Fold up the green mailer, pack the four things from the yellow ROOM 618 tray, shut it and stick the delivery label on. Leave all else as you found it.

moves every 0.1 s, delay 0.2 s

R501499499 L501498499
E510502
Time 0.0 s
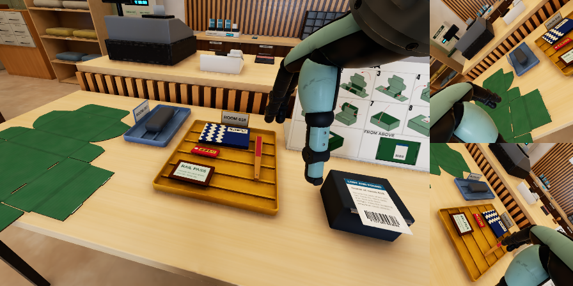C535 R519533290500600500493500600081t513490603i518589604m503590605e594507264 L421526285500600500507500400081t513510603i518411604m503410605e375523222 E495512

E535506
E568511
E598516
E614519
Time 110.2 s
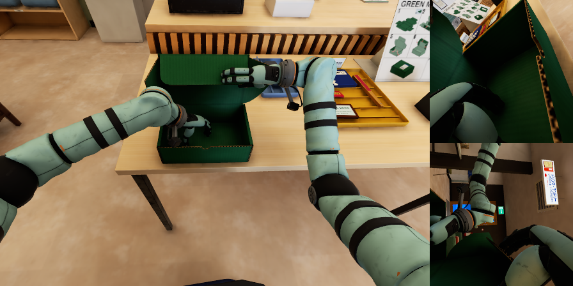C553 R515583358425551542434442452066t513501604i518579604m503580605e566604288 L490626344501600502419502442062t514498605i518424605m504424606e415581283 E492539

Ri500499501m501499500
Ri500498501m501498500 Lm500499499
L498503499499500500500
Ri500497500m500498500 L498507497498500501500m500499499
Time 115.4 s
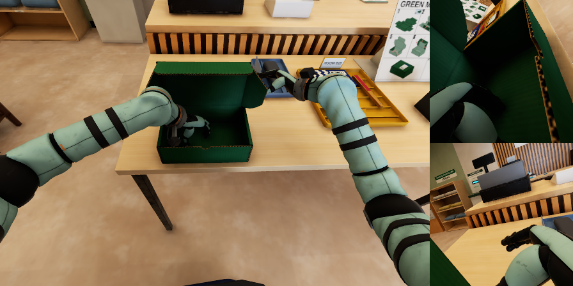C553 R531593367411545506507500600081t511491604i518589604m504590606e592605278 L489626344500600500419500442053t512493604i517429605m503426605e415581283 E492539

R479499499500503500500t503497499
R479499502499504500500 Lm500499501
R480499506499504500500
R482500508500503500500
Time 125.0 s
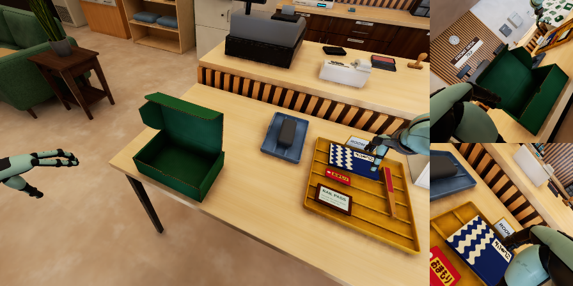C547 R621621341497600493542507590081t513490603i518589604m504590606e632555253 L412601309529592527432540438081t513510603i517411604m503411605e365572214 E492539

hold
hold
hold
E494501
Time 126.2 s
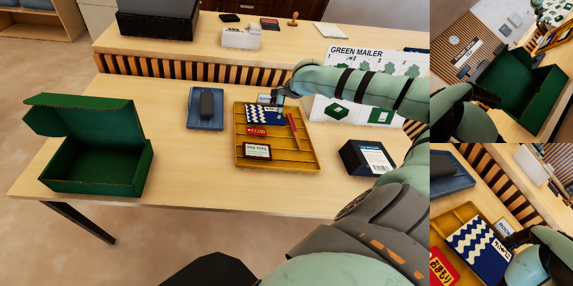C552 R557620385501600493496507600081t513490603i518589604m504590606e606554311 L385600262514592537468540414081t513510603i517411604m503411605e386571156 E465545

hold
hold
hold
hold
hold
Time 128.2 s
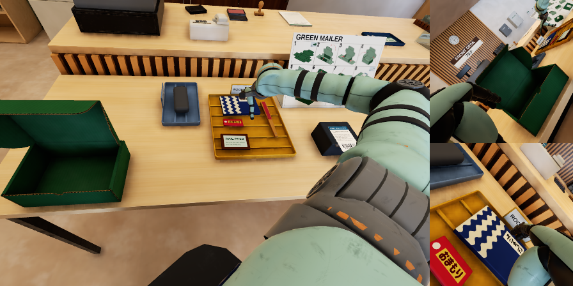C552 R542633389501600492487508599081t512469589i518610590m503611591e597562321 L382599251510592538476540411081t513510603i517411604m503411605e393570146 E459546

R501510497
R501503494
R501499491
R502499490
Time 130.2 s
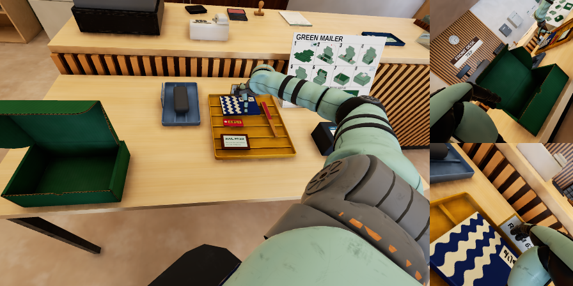C552 R540639406500600500487500599081t512469589i518610590m503611591e588576325 L382599251510592538476540411081t513510603i517411604m503411605e393570145 E459546

R501508500
R501508500
R500507500
R500506499m500501499
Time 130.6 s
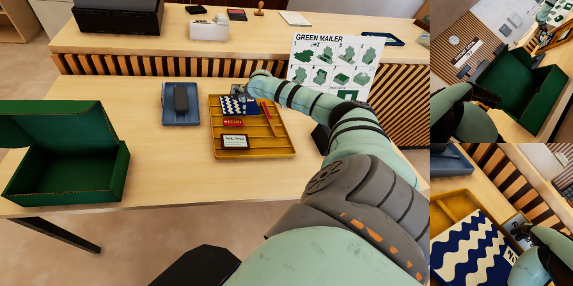C552 R539643408500600502487498599081t512469589i518610590m503610591e586581326 L382599251510592538476540411081t513510603i517411604m503411605e393570146 E459546

R500506499
R501504499
hold
hold
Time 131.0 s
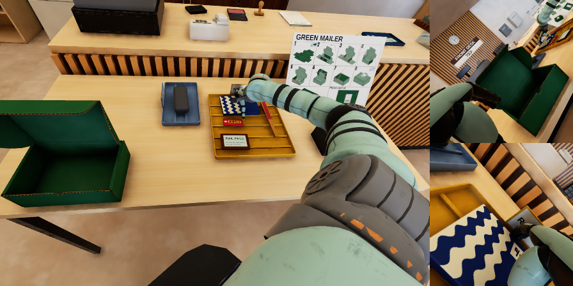C552 R539646407500600502487498599081t512469589i518610590m503611591e585582326 L382599251510592538476540411081t513510603i517411604m503411605e393570146 E459546

hold
R501498498498500500500
R501498496496500500500
R501498496496501500500
R502498496496500499500
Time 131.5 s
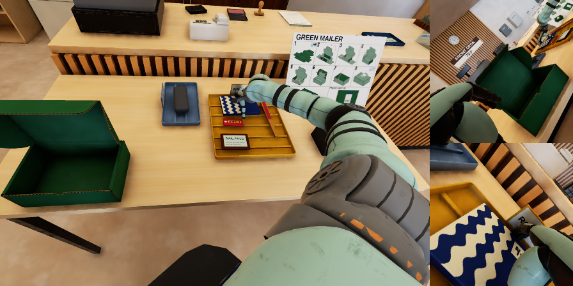C552 R540646407500600500487500599081t512469589i518610590m503611590e585582326 L382599251510592538476540411081t513510603i517411604m503411605e393570146 E459546

R502498497496500499500
R502499497496500500500
hold
hold
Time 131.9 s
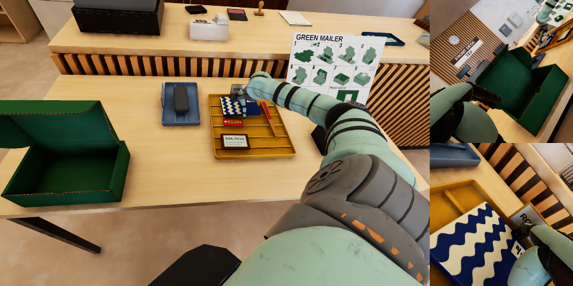C552 R540646406501600495487505599081t512469589i518611589m503611590e584581326 L382599251510592538476540411081t513510603i517411604m503411605e393570146 E459546

R500498499i500498501
Rt500504504i500499501m500495505
hold
Rm500495504
Rt500503502m500499500
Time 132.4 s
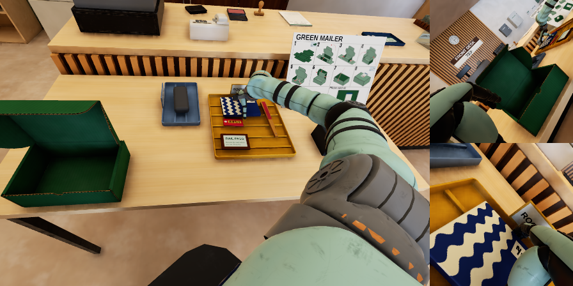C552 R540646405501600493487508599081t512471591i518610590m503609593e584581327 L382599251510592538476540411081t513510603i517411604m503411605e393570146 E459546

hold
Rt500502501
Rt500501501
Rt500501501
Rt500501501
Rt500502501
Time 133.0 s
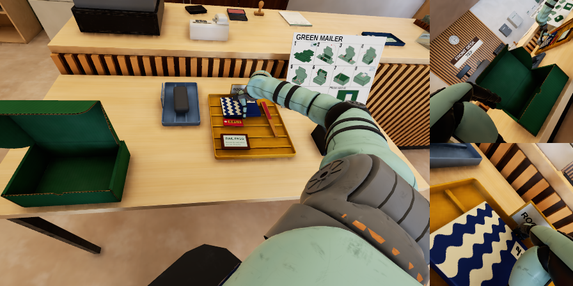C552 R540646405501600492487508599081t513476595i518610590m503607594e584581327 L382599251510592538476540411081t513510603i517411604m503411605e393570146 E459546

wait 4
Rt500499500i500499501
Rt500502501i500495503m500497501
Rt501512506i500489506m500493503
Rt501523509i499484508m500490504
Rt501524508i499485507m500491503
Rt501523508m500491503
Rt501523507i500486506m500491503
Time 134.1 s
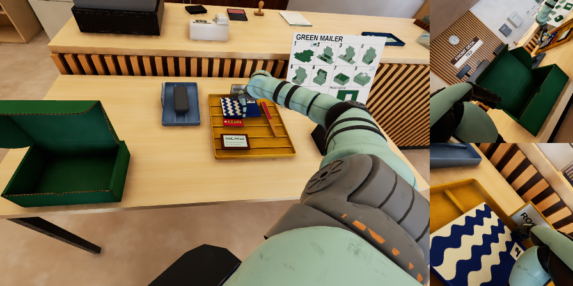C552 R540646405501600492487508599081t513481598i518603594m503603596e584581327 L382599251510592538476540411081t513510603i517411604m503411605e393570146 E459546

Rt501523507i500485506m500490503
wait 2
R501487499
R500474498
R495464492500499500500t500522506i499485507m500489504
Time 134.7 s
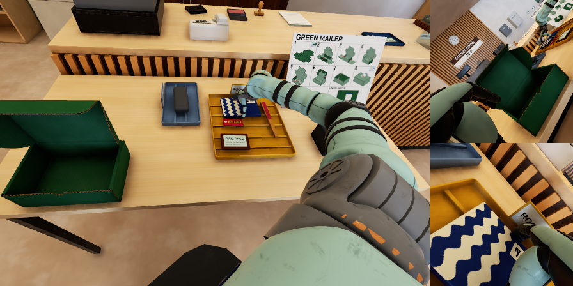C552 R540646405501600492487508599081t513483599i518603594m504603596e585580327 L382599251510592538476540411081t513510603i517411604m503411605e393570146 E459546

R489458486500497500500t501515502i500491504m500495503
R483458477500496500500t501512500i500493502m500496502
R477464470500496500500t499475494i501511498m500505502
R482479476499497500500t499475495i500508500m500503502
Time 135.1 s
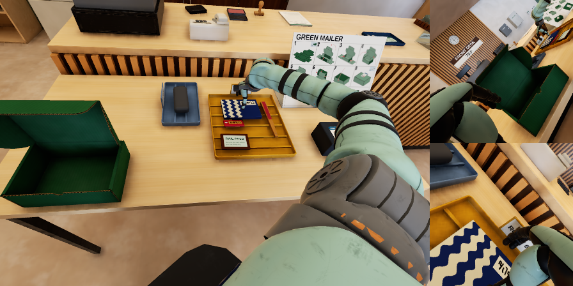C552 R537630401501600493485507599066t514509606i517586602m504591600e590569326 L382599251510592538476540411081t513510603i517411604m503411605e393570146 E459546

R493493490499498500500t499485498i500500503m500501502
Rt500498500i500498502m500496503
Rt500501501i500496502m500496502
R501499499500500500500t500502501i500496502m500495502
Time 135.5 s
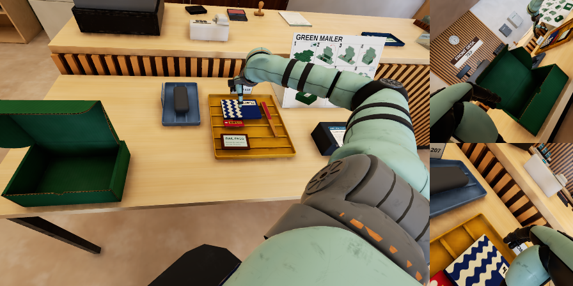C552 R531623394502600493481507598081t513490603i518591603m504594603e591566326 L382600251510592538476540411081t513510603i517411604m503411605e393570146 E459546

Rm500495501
Rt500503501
Ri500495500m500494500
Rt500505500i500495500m500495500
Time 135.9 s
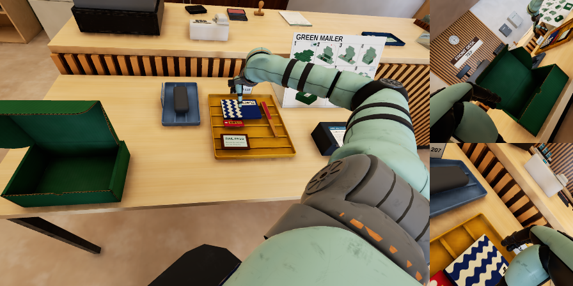C552 R531623394502600493481508598081t513491604i518587605m504589605e591566326 L382599251510592538476540411081t513510603i517411604m503411605e393570146 E459546

Rt500505500i500495500m500495500
Rt500505500i500495500m500495500
Rt500505500i500495500m500495500
Rt500505500i500495500m500495500
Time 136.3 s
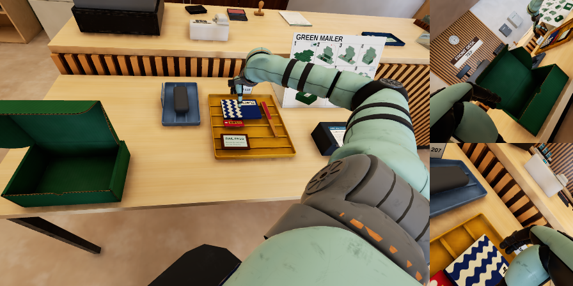C552 R531623394502600493481508598073t513497605i517581605m504582605e591566326 L382599251510592538476540411081t513510603i517411604m503411605e393570146 E459546

Rt500505500i500495500m500495500
Rt500505500i500495500m500495500
Rt500505500i500495500m500495500
Rt500505500i500495500m500495500
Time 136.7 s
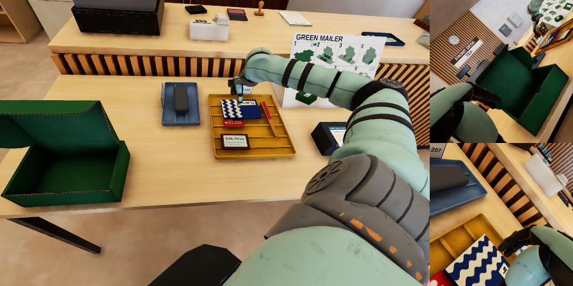C552 R531623394502600493481508598059t513503605i517574605m504575605e591566326 L382599251510592538476540411081t513510603i517411604m503411605e393570146 E459546

Rt500504500i500495500m500495500
Rt500504500i500495500m500495500
Rt500504500i500495500m500495500
Rt500504500i500495500m500495500
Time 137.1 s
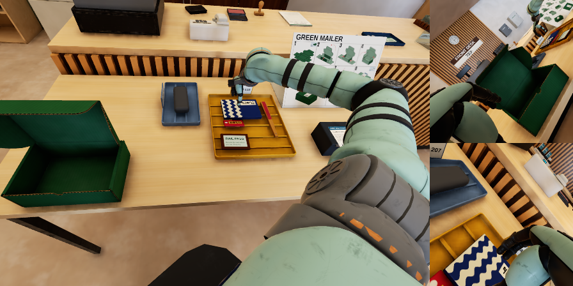C552 R531623394502600493481508598049t513508605i517568605m504570605e591566326 L382599251510592538476540411081t513510603i517411604m503411605e393570146 E459546

Rt500504500i500495500m500495500
Rt500504500i500495500m500495500
Rt500504500i500495500m500495500
Rt500504500i501495500m500495500
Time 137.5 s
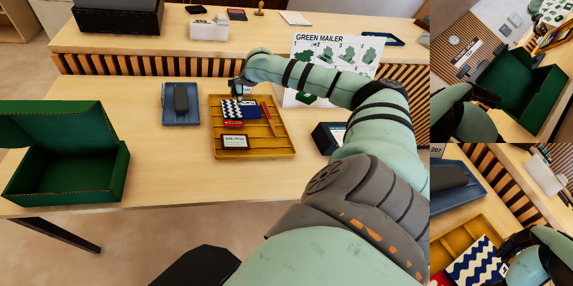C552 R531623394502600493481508598037t513513605i517562605m504563605e591566326 L382599251510592538476540411081t513510603i517411604m503411605e393570146 E459546

Rt500505500i501495500m500495500
Rt500505500i500495500m500495500
Rt500505500i500495500m500495500
R503501501501501500500t500496500i500509500m500508500
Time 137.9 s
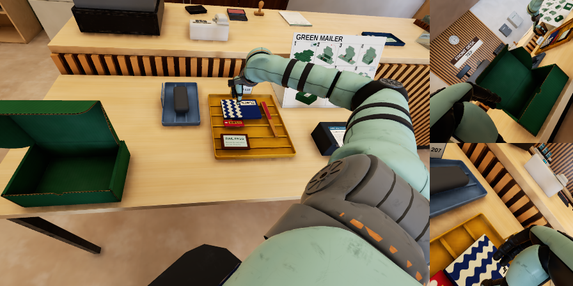C552 R531623394502600493481508598025t513518605i518555605m504557605e591566326 L382599251510592538476540411081t513510603i517411604m503411605e393570146 E459546

R508508505503502500500t500489500i500517500m500515500
R511513508504502501500t500484500i500521500m500518500
R513515509504502501500t500482500i500519500m500519500
R513516509504503501500t500483500i500518500m500518500
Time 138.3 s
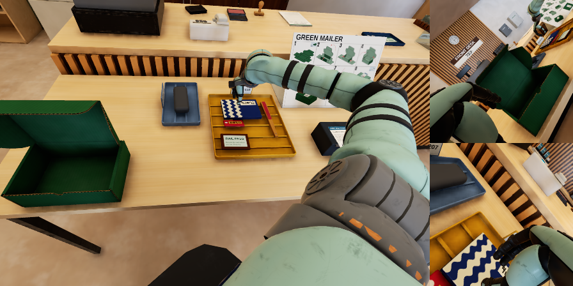C552 R533626395502600495483505598039t513513605i518565606m504565605e592568325 L382599251510592538476540411081t513510603i517411604m503411605e393570146 E459546

R513515510504503501500t500482497i500517497m500518498
R513515509504503501500t500483494i500516494m500518495
R512515508504503500500t501483491i500516491m500514493
R510516507504502500500t498483489i500514490m500516489
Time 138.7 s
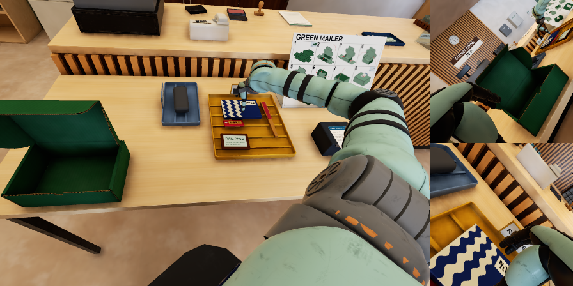C552 R538632399500600500486500599080t513493604i518586605m504586605e592571324 L382599251510592538476540411081t513510603i517411604m503411605e393570146 E459546

R507518505t499486489i500514489
R504517502502501500500m500510493
R501514500m500506496
R500512499
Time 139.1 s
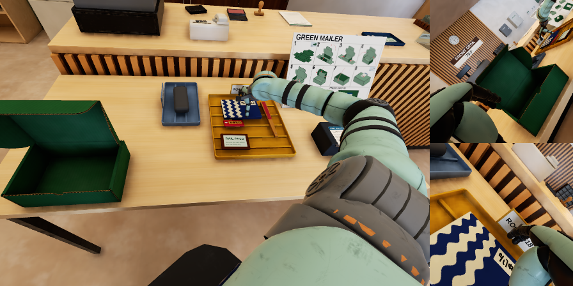C552 R542640403500600504489496599081t512473593i518605594m504605595e591577323 L382599251510592538476540411081t513510603i517411604m503411605e393570146 E459546

R500509499
R501507499
Rt501499500
Rt501499500
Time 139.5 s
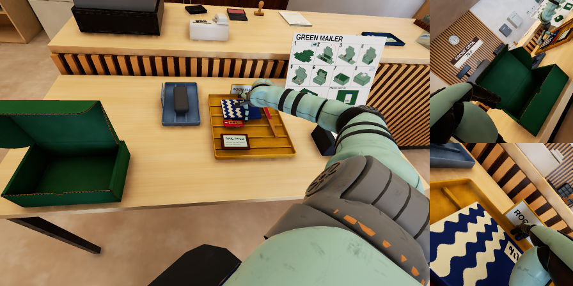C552 R542646403500600505490495599081t512469589i518610589m504610591e590581323 L382599251510592538476540411081t513510603i517411604m503411605e393570146 E459546

hold
Rt500505504i500495504m500495504
hold
Ri500501500m500495504
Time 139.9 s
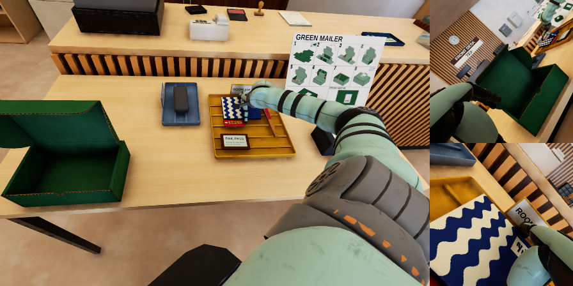C552 R542647403500600505490495599081t513468589i518610589m504611591e590582323 L382599251510592538476540411081t513510603i517411604m503411605e393570146 E459546

Rt500504504m500496504
Rt500500499m500496504
Rm500495504
Rm500494503
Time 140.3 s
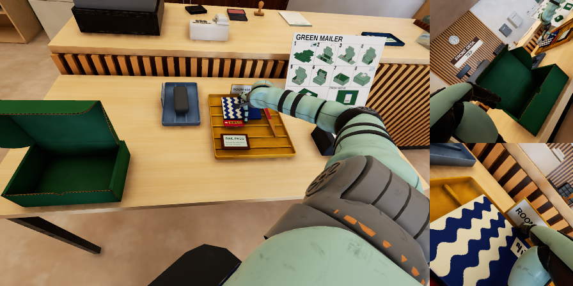C552 R542647403500600505490495599081t513470591i518610590m504605596e590581323 L382600251510592538476540411081t513510603i517411604m503411605e393570146 E459546

Rm500494503
Rt500501501i500498501m500499500
Rt500505504i500495503m500498500
Rt500506505
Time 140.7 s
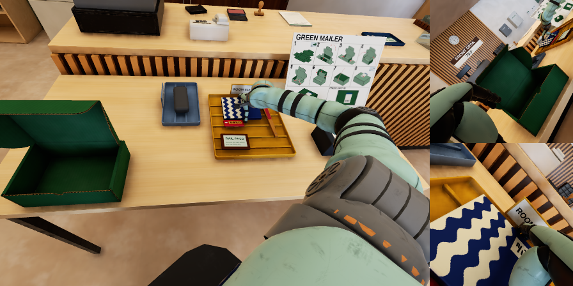C552 R542647403500600505490495599081t513471591i518608591m504598599e590582323 L382599251510592538476540411081t513510603i517411604m503411605e393570146 E459546

hold
Rt499503503
Rt499502502
Rt499502501m500498501
R500499499t499500500i500499501m500499501
R500497499t500500499i500500501m500499500
R501496499t500499499i500501499m500501499
R501495499499500500500t500498498m500502498
R500495499t501498498m500503498
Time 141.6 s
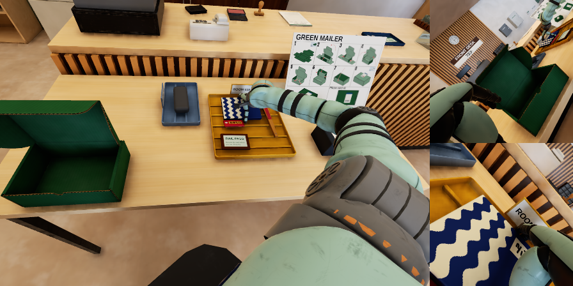C552 R542647403500600505490495599081t513471591i518608592m504598600e590581323 L382599251510592538476540411081t513510603i517411604m503411605e393570146 E459546

R500496499t501498498m500503498
Rt500499498m500503498
R501500498t500499499m500504497
R501502497t499500500i500501499m500508494
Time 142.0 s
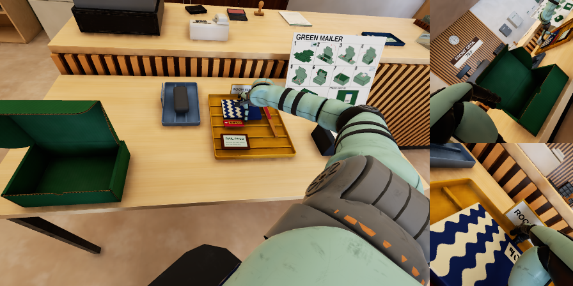C552 R542646403500600504490496599081t514469589i518608591m504601597e590580323 L382599251510592538476540411081t513510603i517411604m503411605e393570146 E459546

R501502496
R500502497
hold
hold
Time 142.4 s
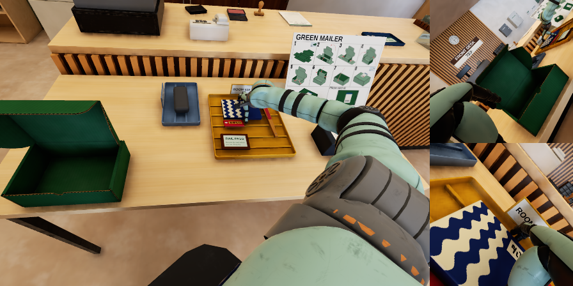C552 R542647402500600504490496599081t513469589i518609590m504609591e590581323 L382599251510592538476540411081t513510603i517411604m503411605e393570146 E459546

R501499498
R501499497i500498502m500498502
R501498497i500496504m500496504
R501498498i500500501m500496504
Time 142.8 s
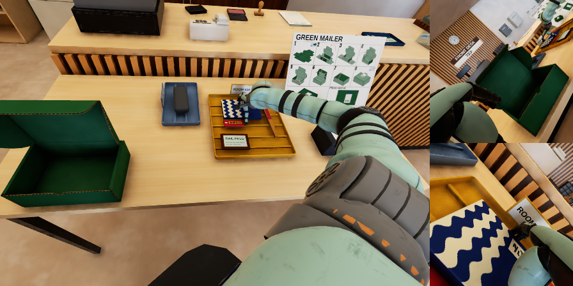C552 R542647401500600504490496599081t513469589i518609590m504610591e590581322 L382599251510592538476540411081t513510603i517411604m503411605e393570146 E459546

Ri500501499m500495504
Rm500495504
Rt500504503i499496502m500498500
Rt500513509i499489507m500495501
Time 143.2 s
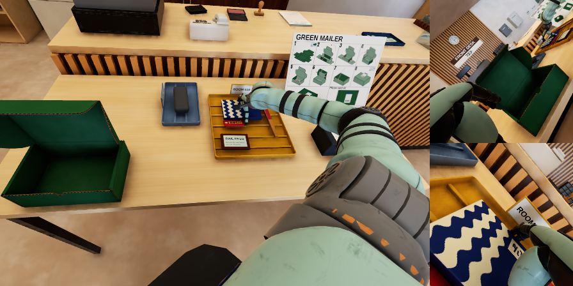C552 R543647401500600504490496599081t513469589i518609591m504606595e591581322 L382599251510592538476540411081t513510603i517411604m503411605e393570146 E459546

Rt500522513i499483509m500491502
Rt500523512i500483508m500489503
Rt500522511i500482508m500488504
Rt500521510i500481508m500487504
hold
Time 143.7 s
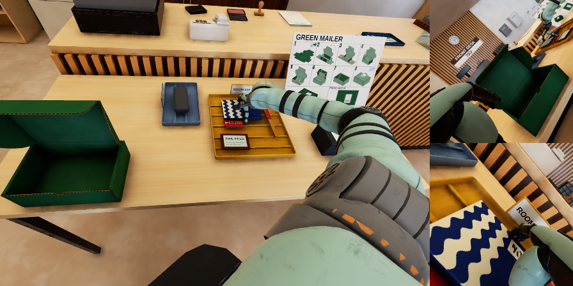C552 R543647401500600504490496599081t513475594i518605593m503604596e591581322 L382599251510592538476540411081t513510603i517411604m503411605e393570146 E459546

Rt500521508i499482507m500487503
hold
R501501499
R501498499i500482507m500487504
R501494499
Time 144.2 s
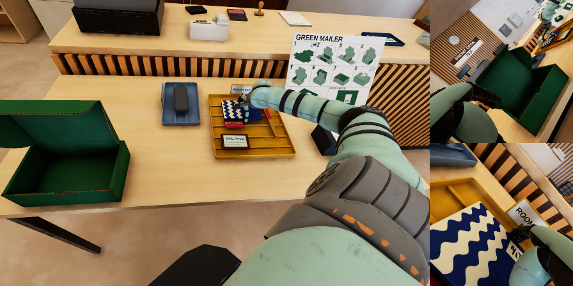C552 R542646401500600504490496599081t513479597i518602595m504601597e591580322 L382600251510592538476540411081t513510603i517411604m503411605e393570146 E459546

R501491500
R501490500
R500489499t501518507m500487503
R500491499
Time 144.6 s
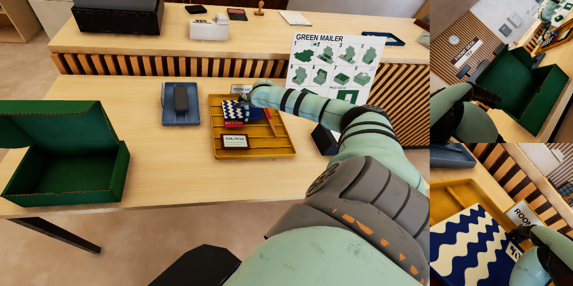C552 R543645401500600504490496599081t512479597i518601596m504601598e592579322 L382599251510592538476540411081t513510603i517411604m503411605e393570145 E459546

R500494500
hold
Rt500517507
hold
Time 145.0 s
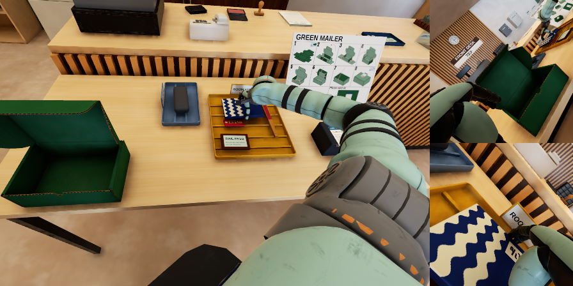C552 R543642401500600504490496599081t513479597i518600596m504600599e592577322 L382599251510592538476540411081t513510603i517411604m503411605e393570146 E459546

R500491498
R499478496500499501500
R494466491500498501500
R487459484500497500500t499517506m500488503
